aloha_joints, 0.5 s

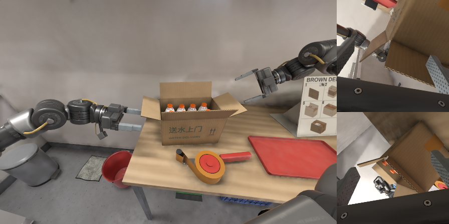R joints 129 72 -116 67 -76 58 -30, 522 -530 205, 38 75 -55, -59 -26 -76, 109. L joints 81 34 -77 102 -29 34 87, 492 -20 168, -24 -94 -22, 96 -19 -21, 110. Torso joints 561. Base. Head -17 38. Camera 133 -26 470, 76 -23 -61, -30 -96 0
[1.421, 0.587, -1.339, 1.780, -0.506, 0.586, 1.519, 1.00, 2.248, 1.260, -2.028, 1.161, -1.319, 1.012, -0.531, 0.99, 0.561, 0.000, 0.000, 0.000, -0.299, 0.659]

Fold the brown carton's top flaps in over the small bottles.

[1.443, 0.593, -1.364, 1.787, -0.479, 0.587, 1.539, 1.00, 1.970, 1.230, -1.909, 1.077, -1.205, 1.296, -0.010, 0.99, 0.558, 0.000, 0.000, 0.000, -0.300, 0.659]
